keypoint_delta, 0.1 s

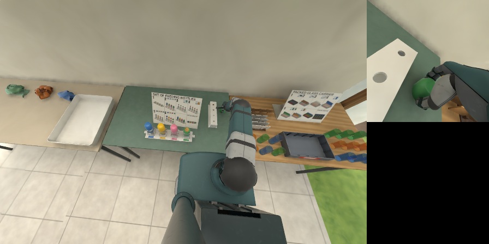R 389 1014 673, 0 100 0, 33 0 94, 46, tips 15 16 124, 24 77 125, 6 78 125. Base. Camera 1041, 0 88 47, 100 0 0

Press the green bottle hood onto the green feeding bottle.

R495471497505500514495500486t502520496i499489498m500489497 B500500500
